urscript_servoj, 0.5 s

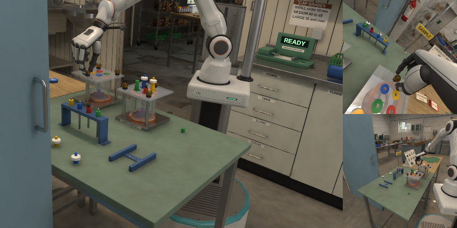R joints 76 23 102 35 45 -97, 315 -562 174, -1 -2 -100, 91 -42 0, 15, tips 12 42 177, 31 92 178, 10 64 99, -14 59 88, -31 58 80. Torso joints 540. Base. Camera 1745 91 611, -92 -16 -37, -21 97 11
servoj([1.3315, 0.4060, 1.7759, 0.6144, 0.7917, -1.6920])
rq_move(227)
set_thumb([0.012, 0.042, 0.177])
set_index([0.031, 0.092, 0.178])
set_middle([0.010, 0.064, 0.099])
set_ring([-0.014, 0.059, 0.088])
set_little([-0.031, 0.058, 0.080])
set_torso([0.540])
set_base([0.000, 0.000, 0.0000])

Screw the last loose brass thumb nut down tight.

rq_move(255)
set_thumb([0.009, 0.058, 0.176])
set_index([0.036, 0.075, 0.176])
set_middle([0.010, 0.064, 0.098])
set_little([-0.031, 0.058, 0.079])
